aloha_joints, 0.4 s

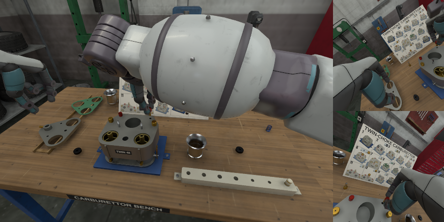R joints 133 29 -86 105 58 -97 90, 793 -19 995, 5 -1 -100, 95 -32 5, 0, tips 21 42 152, 25 70 154, 9 56 79. L joints 128 65 -72 120 72 -85 51, 702 279 1044, 0 1 -100, -100 2 0, 23, tips 21 -28 154, 23 -88 155, 8 -54 93. Torso joints 300. Camera 385 -147 1284, 80 14 -59, 16 -99 -1
[2.231, 1.139, -1.250, 2.089, 1.252, -1.485, 0.898, 0.19, 0.021, -0.028, 0.154, 0.023, -0.088, 0.155, 0.008, -0.054, 0.093, 2.314, 0.514, -1.506, 1.828, 1.014, -1.695, 1.574, 0.00, 0.021, 0.042, 0.152, 0.025, 0.070, 0.154, 0.009, 0.056, 0.079, 0.300]

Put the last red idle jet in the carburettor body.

[2.231, 1.139, -1.250, 2.089, 1.252, -1.485, 0.898, 0.19, 0.021, -0.028, 0.154, 0.022, -0.088, 0.155, 0.008, -0.054, 0.093, 2.299, 0.512, -1.489, 1.794, 1.066, -1.693, 1.543, 0.00, 0.023, 0.052, 0.150, 0.026, 0.061, 0.151, 0.009, 0.056, 0.078, 0.300]
